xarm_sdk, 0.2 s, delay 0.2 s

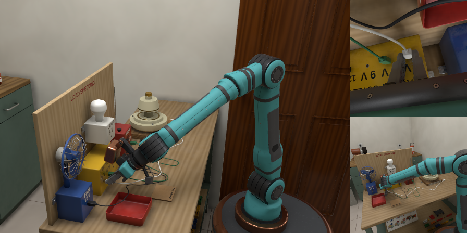R 664 443 61, 71 0 -70, 0 100 1, 15. Camera 241 1446 792, 17 -90 -40, -98 -20 3
arm.set_servo_cartesian([663.5, 443.5, 61.1, 179.5, 45.6, 179.5])
arm.set_gripper_position(114)

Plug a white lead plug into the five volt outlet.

arm.set_servo_cartesian([676.1, 443.6, 61.1, 179.5, 45.7, 179.5])
arm.set_gripper_position(0)
